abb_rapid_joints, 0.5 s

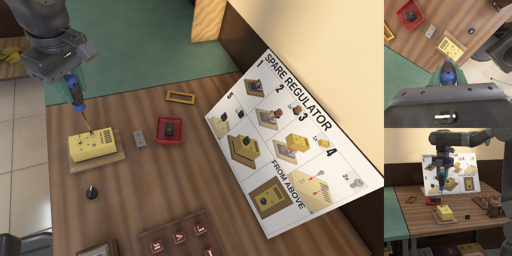R joints 46 20 74 0 86 -93, 333 -375 975, 0 0 -100, -74 68 0, 31. Torso joints 274. Camera -70 -470 1363, 52 -27 -81, -30 -95 12
MoveAbsJ [45.8,20.4,73.8,0.1,85.8,-93.3], vmax, fine, tool0;
g_MoveTo 31.5;
Set_torso [274.1];

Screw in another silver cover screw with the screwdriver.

MoveAbsJ [45.7,20.4,75.0,-0.2,84.4,-74.0], vmax, fine, tool0;
g_MoveTo 22.3;
